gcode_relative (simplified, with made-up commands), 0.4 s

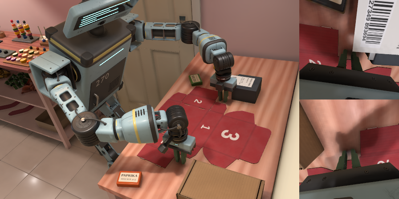R 619 -207 872, -1 -2 -100, -100 -7 1, 14. L 618 209 872, 0 1 -100, 100 -7 0, 14. Base. Camera 1003 -760 1672, -53 61 -59, 81 56 -15

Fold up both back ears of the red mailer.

T1 G91 G1 X-0.5 Y11.2 Z3.3 A0.0 B0.0 C0.0 S14.0
T2 G91 G1 X0.0 Y-8.6 Z3.5
